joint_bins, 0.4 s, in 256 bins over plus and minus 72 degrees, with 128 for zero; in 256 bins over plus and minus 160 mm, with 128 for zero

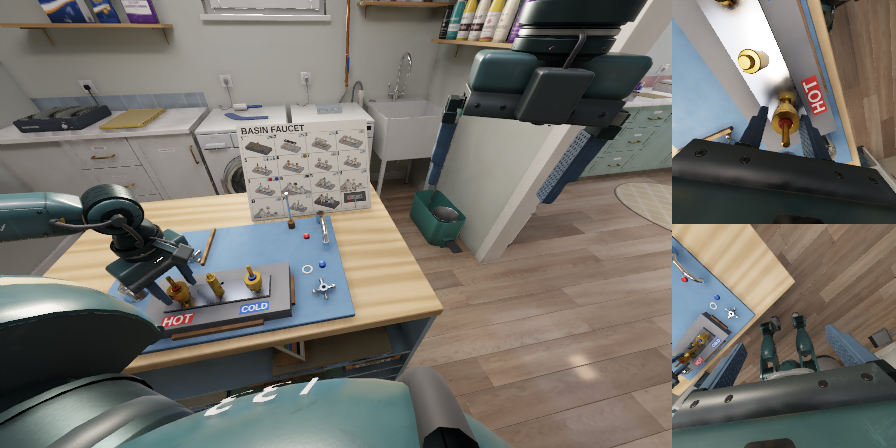R joints 128 25 -94 95 -55 99 -108, 388 -66 357, 0 0 -100, 0 -100 0, 110. L joints 47 111 -65 132 -90 68 106, 251 427 83, 0 -1 -100, -99 15 0, 43. Torso joints 416. Base. Camera 109 28 493, 71 25 -66, 33 -94 0

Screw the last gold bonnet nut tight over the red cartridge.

128 128 128 128 128 128 128 255 126 128 130 128 128 128 181 68 128 128 128 128
